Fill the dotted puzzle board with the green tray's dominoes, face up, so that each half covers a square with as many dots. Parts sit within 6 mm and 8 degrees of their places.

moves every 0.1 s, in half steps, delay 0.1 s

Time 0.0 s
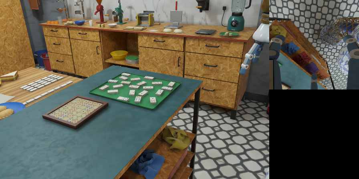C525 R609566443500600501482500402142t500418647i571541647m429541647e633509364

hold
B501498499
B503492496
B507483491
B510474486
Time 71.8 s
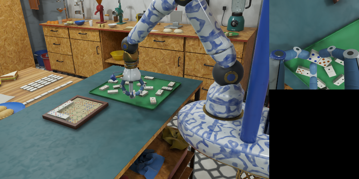C525 R492619503499600499503501600026t500481631i520509633m480509633e546505471

R386488462497452510500
R384494463497450510500
R384496463497450510500
R384494463498450512500
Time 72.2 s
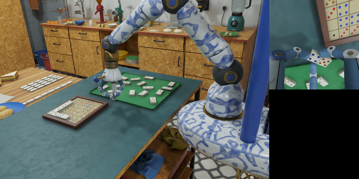C525 R468617495495600496469502595026t500481631i520509632m480509633e536512471

R384494461498450512500
R382496461498450512500
R384500463500450513500
R387504465500452515500
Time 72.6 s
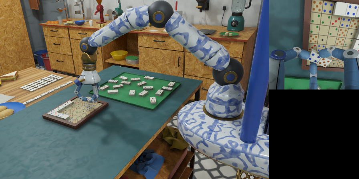C525 R443615486491599492436500577026t500481631i520509632m480509633e523525473

R403508469500460513500
R423514478501468511500
R452518487500480508500
R477518493499490504500
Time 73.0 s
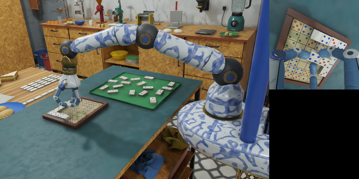C525 R422617479486598489415494553026t500481631i520509632m480509633e510548474

R492512498
hold
hold
R499498502
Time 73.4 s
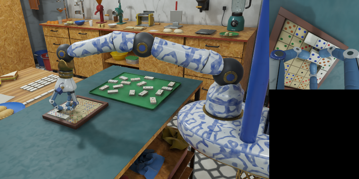C525 R420620478486598488414494551026t500481631i520509632m480509633e509550474

hold
hold
R500508500503500503500
R500516500506500506500
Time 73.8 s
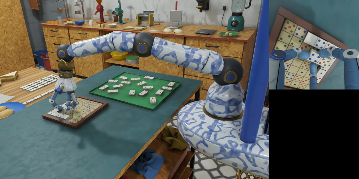C525 R420620479485598488414493551026t500481631i520509632m480509633e509550474

R500520500
R498522499501500503500
R494516500
R492508498
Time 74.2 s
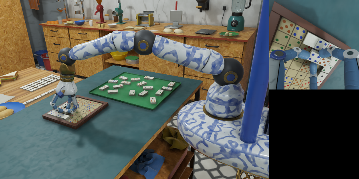C525 R419624479483598491414490551026t500481631i520509632m480509633e510548473

Rt500498500i497500498m504500498
Rt500495501i501503499m500503499
Rt500493501i503504500m497504500
Ri504504500
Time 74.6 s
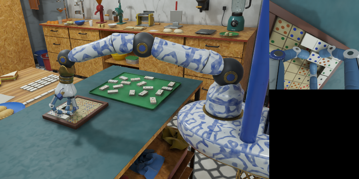C525 R419625479482598491414489551028t500479631i520510632m480510632e509550473

Rt500497501
hold
hold
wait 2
R500492500i499500500
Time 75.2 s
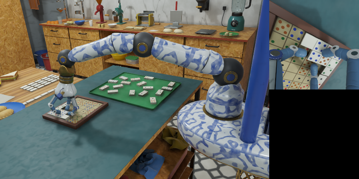C525 R418625479482598491414489551038t500473633i524514632m477513633e509550473

R502484501
R506472502500504500500
R515464507501508498500
R539470516499514496500
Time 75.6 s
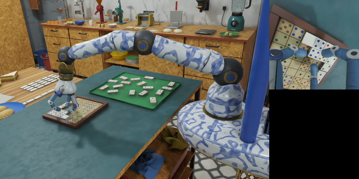C525 R420620479482598491416489553037t500473633i523513632m477513633e511546473

R567482527497524495500
R594488536496534492500
R612490544497542491500
R619496548497546491500e563416495
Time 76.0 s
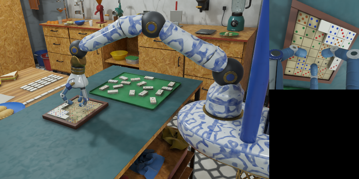C525 R435617485484598493427494568037t500473633i523513632m477513633e518532474

R621498549497546491500
R622500547495546488500
R623502549497548489500
R621504549497548489500
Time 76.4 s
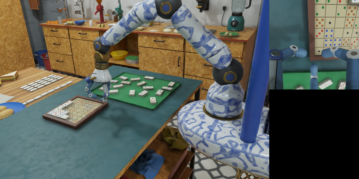C525 R461617496488599494454499589037t500473633i523513632m477513633e532515474

R621502549499546489500
R621502549499546489500
R621504549499548489500
R621504549499548489500
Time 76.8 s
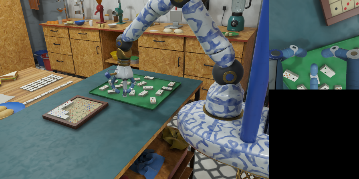C525 R487617506492600497488502599037t500473633i523513632m477513633e544506474

R619504548500546492500
R619508548500546492500
R615512547502544492500
R598514541502538492500
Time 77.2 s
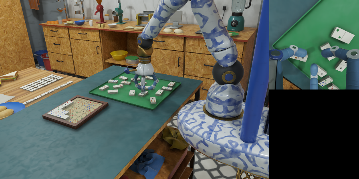C525 R512619517496600498522502597037t500473633i523513632m477513633e555501475

R578514533502530492500
R548514521502520494500
R522512511501510496500
R507508504
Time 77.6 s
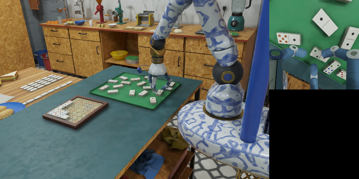C525 R526622523499600500541500591037t500473633i523514632m477513633e558500477

hold
R500500500500500500500
R500500500
hold
R501508503
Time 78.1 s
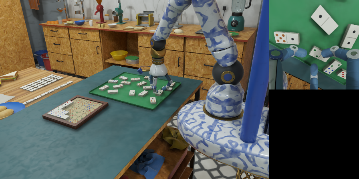C525 R527623523500600500541500591037t500473633i523513632m477513633e558500477

R501518503500498500500
R501522503
R500518500t500503500i498499500m502499500
R500512500t500505500i496498500m504498500
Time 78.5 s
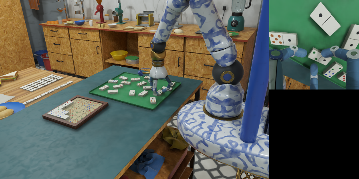C525 R527626523500600500541500591037t500473633i523513632m477513633e556501479

R500508500m504498500
Rt500504500i496498500m504498500
Rt500499499i499499499m501499499
Rt500501498i497498498m504498497
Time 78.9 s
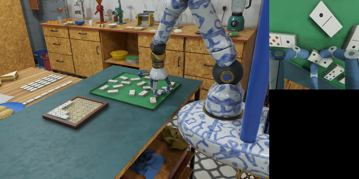C525 R527628523500600500540500591029t500479633i520512633m480511633e554502480

R500500500i496498497m505498497
Rt500502499i495498498m505498498
hold
hold
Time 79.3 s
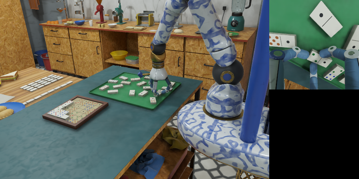C525 R527628523500600500540500591028t500479631i520510632m480510632e554502480

hold
R500494500
R500488500
R494472498502494501500
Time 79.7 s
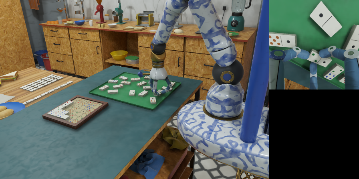C525 R527627523500600500541500591027t500480631i520510632m480509632e555502480

R483460495502486501500
R456462488501464503500
R426474481501440503500
R397480474503416503500
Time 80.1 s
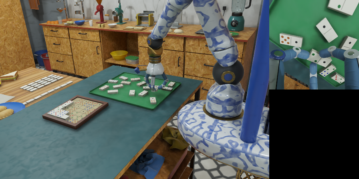C525 R520620522499600501522499597027t500480631i520510632m480509632e558500477

R378482468505400504500
R370488465507392504500
R366494466509390505500
R366496466509390505500
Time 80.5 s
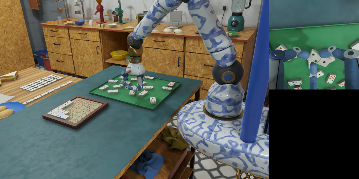C525 R494617515495600504451495587027t500480631i520510632m480509632e551503476

R367496464511390504500
R367496464511390504500
R364496466514390502500
R363496467516390503500
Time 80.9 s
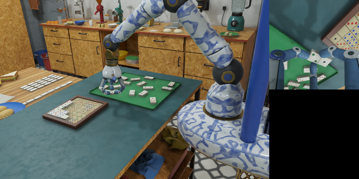C525 R466616507490599506403489523027t500480631i520510632m480509632e539511479

R366496466516392501500
R368500467516392501500
R372508468519396500500
R389514473516412501500
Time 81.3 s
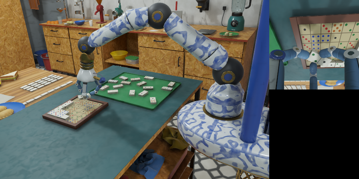C525 R437615499485599508417492445027t500480631i520510632m480509632e525525481

R412516479515430500500
R445516487510456501500
R473518493506478502500
R490512499501492503500
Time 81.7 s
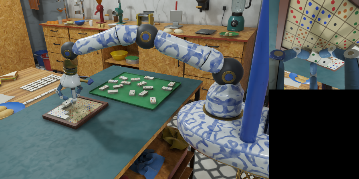C525 R421619495482598510449499414027t500480631i520510632m480509632e512545480

hold
hold
hold
R501508498494496505500
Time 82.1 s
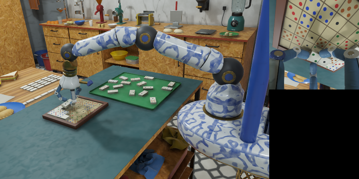C525 R421620495481598510450499414027t500480631i520510632m480509632e512545480

R501516496489494509500
R501518498
R498520499495500503500
R494516498
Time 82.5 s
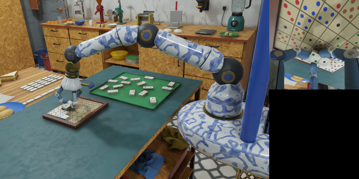C525 R420623494477597504452493412027t500480631i520510632m480509632e514543483

R493508502
Rt500499501i497500499m503500499
Rt500496502i501502500m499502500
R500500500t500494501i503503500m497504500
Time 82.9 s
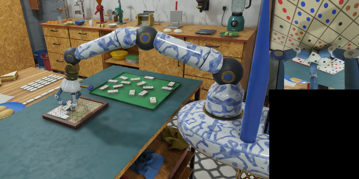C525 R419625494477597503452492413027t500479631i520510632m480509632e513546483

Ri504504500m496504500
Rt500497500i503502500m497503500
Rm499501500
hold
hold
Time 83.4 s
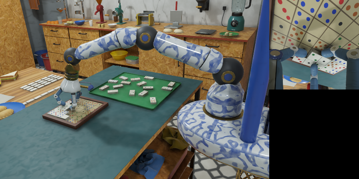C525 R419625494477597503452492413038t500473632i524513632m477514632e513546483

hold
R500492500
R502484501
R505470504500502500500
R513462512498508499500
R533468534494520498500
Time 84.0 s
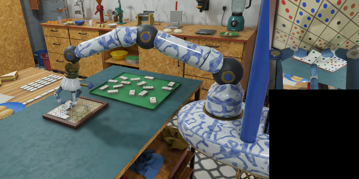C525 R420622494477597503452492413038t500473632i524513632m477514632e513544483

R556482555491532495500
R577488577489544494500
R589494589487552494500
R597498598486558491500
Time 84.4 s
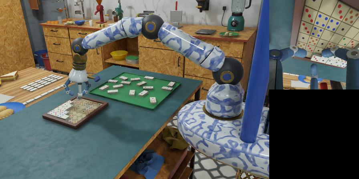C525 R430617505480598503433488426038t500473632i524513632m477514632e520535489

R599502598486560491500e543464530
R601504599488560490500e539472529
R601502599490560491500
R598502600490558491500
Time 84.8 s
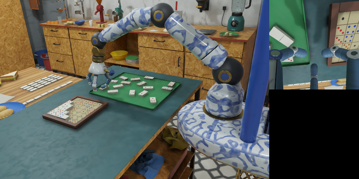C525 R451617526486599501408487463038t500473632i524513632m477514632e530526496

R599504598490558491500
R598506596493558489500
R595510593493558489500
R580514580494550492500
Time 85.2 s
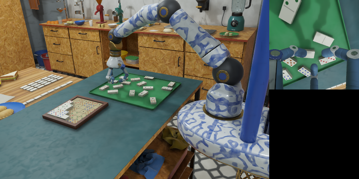C525 R473618548492600499401492507038t500473632i524513632m477514632e538524504

R564516564496538492500
R540518540500524494500
R519518519501512498500
R506510506
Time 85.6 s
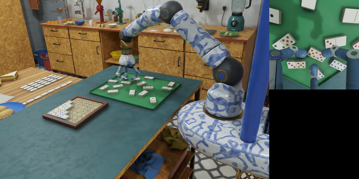C525 R487622562496600497407498536038t500473632i524513632m477514632e541526510

R501502503
hold
hold
R500510500
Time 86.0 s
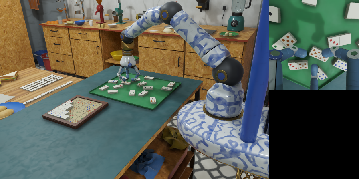C525 R487623563496600497407498537038t500473632i524513632m477514632e541527510

R500518500501498498500
R500522500
R500518500t500503500i498499500m502499500
R500512500t500506500i496498500m504498500
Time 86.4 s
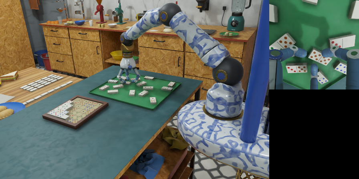C525 R487627563497600497407498536037t500474632i523513632m477513632e539529511

R500508500m504498500
Ri496498500m504498500
Rt500499500i499500500m501499500
Rt500500499i496498498m504498498
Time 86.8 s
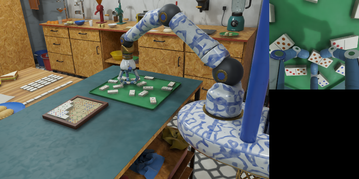C525 R487628563497600498407498536029t500479632i520511633m480512633e539529511

Rm504498497
Rt500502499i495497497m505497497
hold
hold
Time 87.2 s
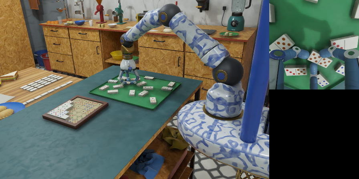C525 R487628563497600497407498536027t500479631i520510632m480510632e539529511

Rm505499498
hold
R500496500
R500492500
R497476495501498503500
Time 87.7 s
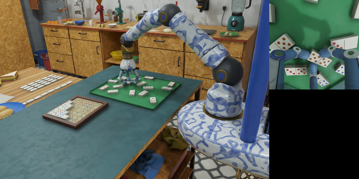C525 R487628563497600497407498536027t500480631i520509632m480509632e539529511

R493458489501494503500
R477456472502484501500
R456468453503472503500
R435478427505458504500
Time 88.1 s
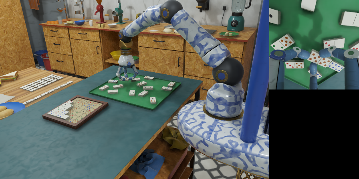C525 R484620559496600499404497528027t500480631i520509632m480509632e540525509

R422480408507448504500
R415486398507442504500
R413492397507440504500
R410494398507440504500
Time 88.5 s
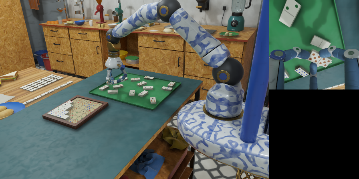C525 R465617536492600502402493484027t500480631i520509632m480509632e535523498

R411494396509440505500
R411494396509440505500
R411494396509442505500
R412496399509442505500
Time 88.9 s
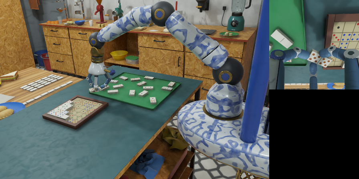C525 R448615517489599504415493447027t500480631i520509632m480509632e529525492

R414502400511442504500
R423508411511450504500
R437512426510460503500
R459516451506472502500
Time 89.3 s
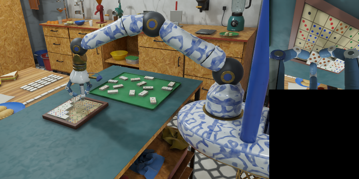C525 R431616496485599507442497418027t500480631i520509632m480509632e520533484

R478520476502484501500
R492514491
hold
R502500501
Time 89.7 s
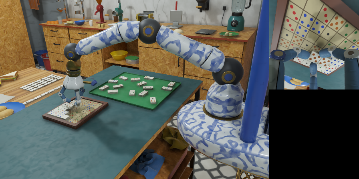C525 R426619491484599507451498413027t500480631i520509632m480509632e515539481

hold
hold
hold
R498508499499500504500
R496516499496498507500
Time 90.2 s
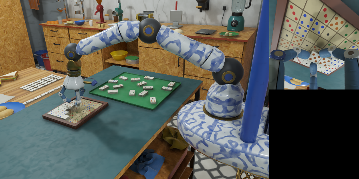C525 R427620491484598507451498413027t500480631i520509632m480509632e516539481

R496520499
R498520499
R497514497
R496506499
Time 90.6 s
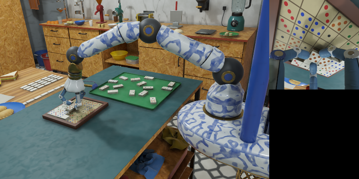C525 R426624491481598505452495412027t500480631i520509632m480509632e516539482

R498502499t500499501i497501499m503501499
R498500499t500495501i500503500m499503500
Rt500493501i503504500m497504500
Rm496504501
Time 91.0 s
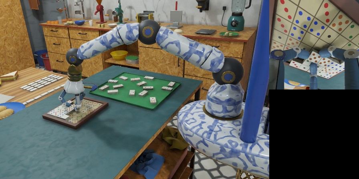C525 R425625491481598505452495412028t500479632i520510632m480510632e515540482

hold
hold
hold
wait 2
R502492501
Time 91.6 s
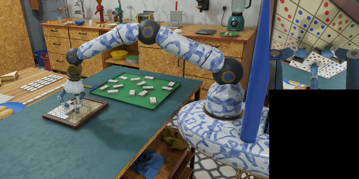C525 R425625491481598505452495412038t500473632i523513632m476514633e515540482

R502484501
R506472502500502500500
R516464509498506499500
R541470521496514499500
